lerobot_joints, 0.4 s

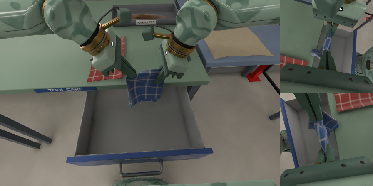R joints 119 37 -109 115 -95 71 -37, 451 -78 936, 0 30 -95, 100 2 1, 4. L joints 106 36 -91 115 -98 66 -30, 448 7 976, 1 -56 -83, -100 -2 0, 3. Torso joints 249. Base. Head -3 56. Camera 176 -4 1270, 56 -3 -83, -5 -100 0
{"right_j1.pos": 118.6, "right_j2.pos": 36.6, "right_j3.pos": -108.5, "right_j4.pos": 115.0, "right_j5.pos": -95.4, "right_j6.pos": 70.6, "right_j7.pos": -37.4, "right_grip.pos": 4, "left_j1.pos": 106.3, "left_j2.pos": 35.7, "left_j3.pos": -91.1, "left_j4.pos": 115.0, "left_j5.pos": -97.7, "left_j6.pos": 66.4, "left_j7.pos": -29.8, "left_grip.pos": 3, "t1.pos": 248.7, "forward.pos": 0.0, "left.pos": 0.0, "turn_left.pos": 0.0, "pan.pos": -3.1, "tilt.pos": 56.1}

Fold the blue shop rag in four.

{"right_j1.pos": 111.5, "right_j2.pos": 35.4, "right_j3.pos": -111.9, "right_j4.pos": 115.1, "right_j5.pos": -102.6, "right_j6.pos": 64.1, "right_j7.pos": -32.4, "right_grip.pos": 0, "left_j1.pos": 99.8, "left_j2.pos": 36.3, "left_j3.pos": -95.1, "left_j4.pos": 115.9, "left_j5.pos": -104.2, "left_j6.pos": 60.6, "left_j7.pos": -27.8, "left_grip.pos": 0, "t1.pos": 248.8, "forward.pos": 0.2, "left.pos": 0.0, "turn_left.pos": 0.0, "pan.pos": -3.0, "tilt.pos": 56.0}
